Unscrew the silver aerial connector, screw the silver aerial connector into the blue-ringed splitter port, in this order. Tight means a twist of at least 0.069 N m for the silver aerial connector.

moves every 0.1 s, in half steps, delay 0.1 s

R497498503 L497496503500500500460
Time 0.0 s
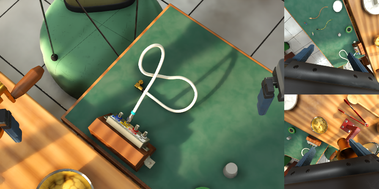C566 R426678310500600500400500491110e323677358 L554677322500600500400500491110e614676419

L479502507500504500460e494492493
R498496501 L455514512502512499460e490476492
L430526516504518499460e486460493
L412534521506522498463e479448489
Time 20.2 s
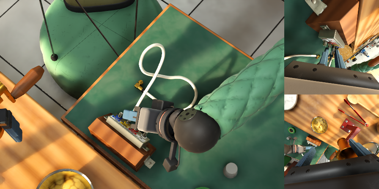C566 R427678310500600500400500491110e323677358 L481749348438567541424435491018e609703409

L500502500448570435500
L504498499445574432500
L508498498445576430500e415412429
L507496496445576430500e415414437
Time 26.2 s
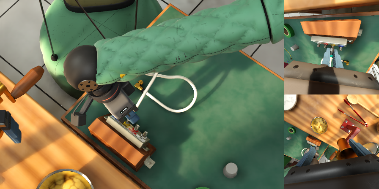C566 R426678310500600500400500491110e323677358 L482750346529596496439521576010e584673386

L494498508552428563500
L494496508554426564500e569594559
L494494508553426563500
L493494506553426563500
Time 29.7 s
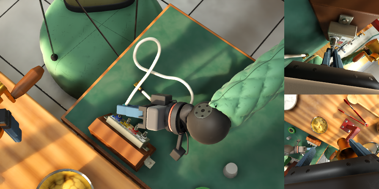C566 R426678310500600500400500491110e323677358 L475749351414540532449425458010e615714418

L499502502478530473500e469458446
L501504504455560446500
L501504502446572434500
R501498502 L502504501446572436500
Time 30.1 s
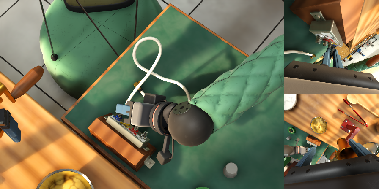C566 R426678310500600500400500491110e323677358 L476749351447574541419441501010e606700404

L504504501448572437500e417414412
R499496502 L504502499448574437500
L503502497446576436500e409408429
L503500497448572437500
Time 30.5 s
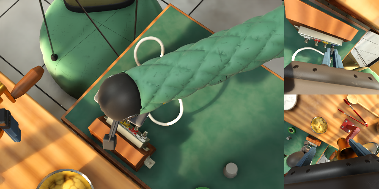C566 R426678310500600500400500491110e323676358 L477750351500597523417487554010e593684392

L505498497448574435500
R502496501 L503498495448574437500e409430453
L503496495448574435500
L501494496453568440500
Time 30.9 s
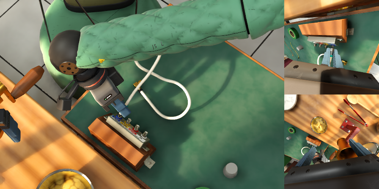C566 R426678310500600500400500491110e323677358 L478750350545585471464547581010e574666381

L500492500472544462500
L501492504491516488500
R503496503
hold
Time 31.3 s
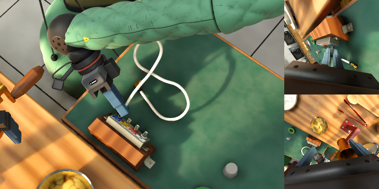C566 R426678309500600500400500491110e323677358 L478749349551566445497565576010e563658377

hold
R499496504
L501494504499500498510
L501494504500500500508
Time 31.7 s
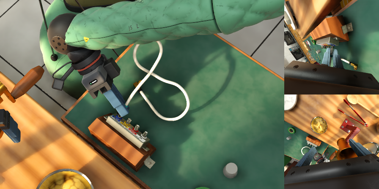C566 R426678310500600500400500491110e323677358 L478749349551566444498566575010e563658377

L499498502502498501500
L499502502518476522500e529526507
L499504504539446548500
L502502506552430563500
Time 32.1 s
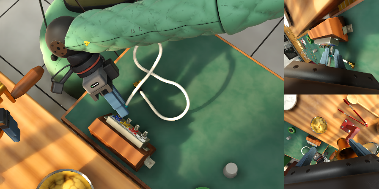C566 R426678310500600500400500491110e323677358 L478749350549576457482557580018e565659378

L500502506555426568500e591584538
R503496503 L496500507555426568500
L494498508555424568500
L494498508555424568500
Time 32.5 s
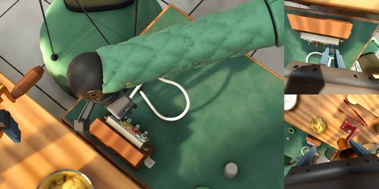C566 R426678310500600500400500491110e323677358 L477750351514598512425502566018e584674386

L493496506555424568500e583604565
L495494503555424568500e582604576
L494494502553426567500
L498494499537448546500
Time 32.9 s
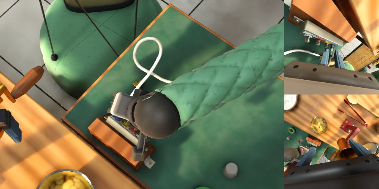C566 R426678310500600500400500491110e323677358 L476749352453579541416446509018e602695400

L498496499516478521500
hold
R494500502
hold
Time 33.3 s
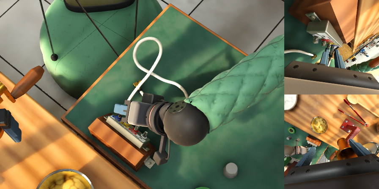C566 R426678310500600500400500491110e323677358 L475749351436566540425434489018e609704408

hold
R501496502 L499498502500500500482
hold
hold
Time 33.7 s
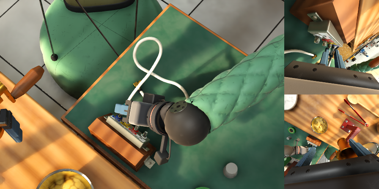C566 R427678310500600500400500491110e323677358 L476749351436565540426434489018e609704408

hold
hold
hold
L499498502494510491500
L501502504473538468500e457452445
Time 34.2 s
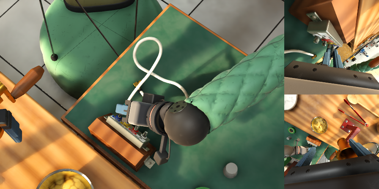C566 R426678310500600500400500491110e323677358 L475749351436565540426434489010e609704408

L503502503455562446500
R494498502 L502504501448572435500
R499498502 L504502501447574433500e411412420
L506502498448574435500
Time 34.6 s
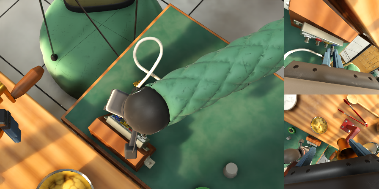C566 R426678310500600500400500491110e323677358 L476750351479592534413467535010e597689395

L506500498448574437500e408420439
L505498497448574435500
L505498497447574433500
L503496495450574435500e406434458
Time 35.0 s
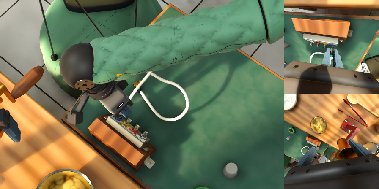C566 R426678310500600500400500491110e323677358 L477750350534594489444529578010e579670383

L501494496456566441500
L500496500475536467500
hold
R505496503 L501498502
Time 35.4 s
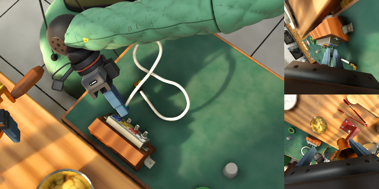C566 R426678310500600500400500491110e323677358 L478749349551565444498566575010e562658377

hold
L501498502500500500510
R499496504 L501498502503496505508
L499498502512488513500
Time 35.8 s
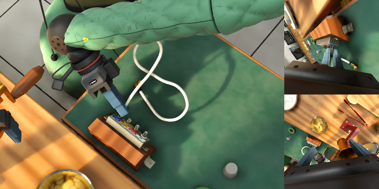C566 R426678310500600500400500491110e323677358 L478749349551565445497566575010e562658377

L499500504527466532500
L500502506543442553500e571562525
L500502508551430561500
L498500507552428565500
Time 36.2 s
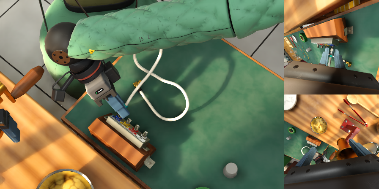C566 R426678310500600500400500491110e323677358 L477750350542588478457540581018e576669382

L496500507552430565500
L496498507553426567500e586594552
L496496507552428565500
L493494504553426567500
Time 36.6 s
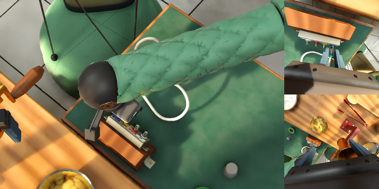C566 R426678310500600500400500491110e323677358 L476750351503598521418490557018e590682389

L493496504554426566500e577604575
L494494502552432563500e567592576
L498494501531458539500
L498496501512482515500
